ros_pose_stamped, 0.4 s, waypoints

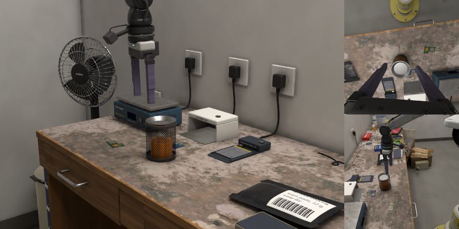R 452 292 176, 3 2 -100, -53 85 0, 80. Camera 646 -822 448, -11 96 -28, 99 11 0
pose: {position: {x: 0.4520, y: 0.2915, z: 0.1757}, orientation: {x: -0.276, y: 0.961, z: 0.007, w: 0.019}}
gripper: {position: 0.0800}

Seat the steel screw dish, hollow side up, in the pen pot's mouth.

pose: {position: {x: 0.4510, y: 0.2906, z: 0.1786}, orientation: {x: -0.276, y: 0.961, z: 0.004, w: 0.016}}
